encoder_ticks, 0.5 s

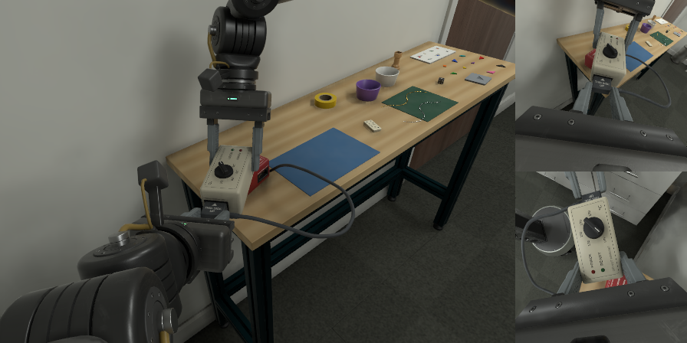R joints 113 64 -121 90 -65 34 -147, 505 -441 133, 3 46 -89, 100 -6 0, 62. L joints 81 -13 -95 61 -27 13 -105, 519 -310 132, -6 -86 -51, -100 6 1, 33. Torso joints 686. Camera 392 20 496, 12 -76 -63, -99 -12 -4
3332,2775,666,3067,1310,2430,372,62,2968,1903,970,2747,1743,2198,853,33,686

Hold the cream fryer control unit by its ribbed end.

3333,2776,667,3068,1311,2432,372,52,2968,1908,971,2754,1742,2196,854,47,686
